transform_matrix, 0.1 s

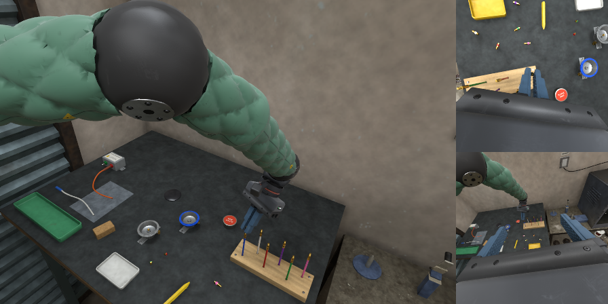R 635 -120 560, 53 78 -34, 83 -55 5, 110. L 790 341 146, -43 -26 -87, -50 86 -1, 7. Camera 648 -154 727, 12 83 -54, 99 -11 6
right matrix: 0.150 0.835 0.530 0.635 0.311 -0.549 0.776 -0.120 0.938 0.048 -0.342 0.560; gripper: 0.110
left matrix: -0.751 -0.503 -0.428 0.790 -0.430 0.864 -0.261 0.341 0.501 -0.011 -0.865 0.146; gripper: 0.007

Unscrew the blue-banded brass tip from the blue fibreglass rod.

right matrix: 0.151 0.835 0.529 0.635 0.310 -0.548 0.777 -0.121 0.939 0.046 -0.341 0.560
left matrix: -0.424 -0.872 -0.244 0.789 -0.756 0.490 -0.435 0.341 0.499 0.000 -0.867 0.145; gripper: 0.000
